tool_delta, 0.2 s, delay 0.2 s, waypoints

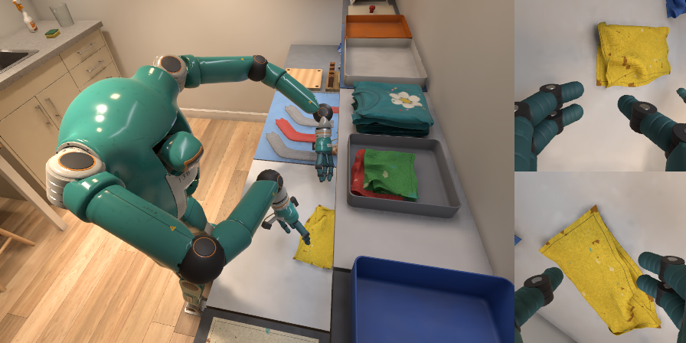R 72 799 499, 35 93 -13, -54 31 79, 68, tips 0 -43 146, 12 42 147, -12 42 146. L 191 789 729, -2 74 -68, -51 -59 -63, 31, tips 0 25 145, 12 -23 147, -12 -23 146. Base. Camera 877, -5 71 70, 100 7 0

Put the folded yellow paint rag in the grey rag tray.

R479498506489506534501t500500500i500500500m500500500 L500500500500500500501t500500500i500499500m500500500 B500500500
